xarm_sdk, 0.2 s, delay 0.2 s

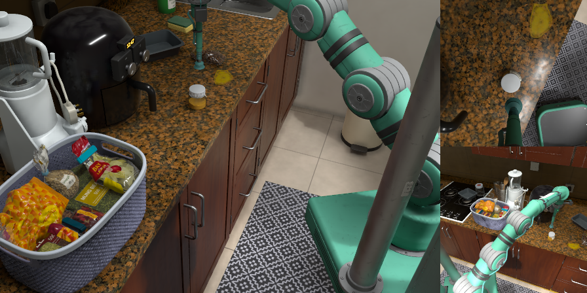R 661 380 160, -1 0 -100, 0 -100 0, 40. Camera -556 563 890, 75 -16 -65, -18 -98 2
arm.set_servo_cartesian([661.4, 380.1, 159.6, 179.9, 0.5, 0.0])
arm.set_gripper_position(850)

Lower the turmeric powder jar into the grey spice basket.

arm.set_servo_cartesian([689.7, 379.9, 127.2, 180.1, -0.1, 0.0])
